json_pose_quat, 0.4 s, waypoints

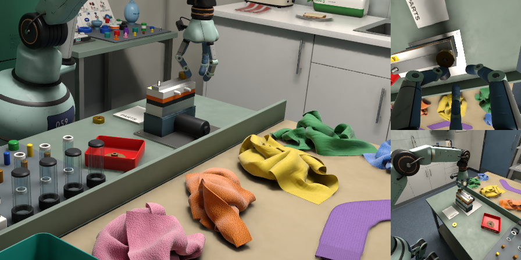R 571 -107 158, 1 -1 -100, 81 58 0, 42, tips 0 -27 145, 26 15 146, -27 15 147. Base. Camera 1167 -1484 570, -37 86 -36, 91 42 6
{"arm": {"position": [0.571, -0.107, 0.158], "rotation": [0.006, 0.458, 0.889, -0.001], "gripper": 0.042, "thumb": [0.000, -0.027, 0.145], "index": [0.026, 0.015, 0.146], "middle": [-0.027, 0.015, 0.147]}, "base": [0.000, 0.000, 0.000]}

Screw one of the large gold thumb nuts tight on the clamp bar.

{"arm": {"position": [0.549, -0.102, 0.157], "rotation": [0.005, 0.458, 0.889, -0.001], "gripper": 0.048, "thumb": [0.000, -0.036, 0.148], "index": [0.027, 0.015, 0.146], "middle": [-0.026, 0.015, 0.147]}}
